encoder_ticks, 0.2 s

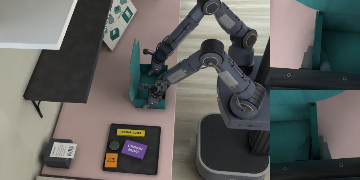R joints -34 49 -21 98 -41 24 52, 561 -76 23, 44 -7 -90, 1 -100 8, 15. L joints -25 42 -25 103 -25 14 27, 560 165 24, 44 1 -90, 0 -100 -1, 9. Torso joints 485. Base. Camera 390 1137 1412, 13 -61 -78, -99 -12 -7
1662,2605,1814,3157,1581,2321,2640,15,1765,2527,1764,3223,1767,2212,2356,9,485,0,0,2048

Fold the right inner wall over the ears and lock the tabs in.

1643,2624,1790,3162,1566,2300,2671,11,1756,2529,1753,3229,1765,2198,2363,4,483,0,0,2048
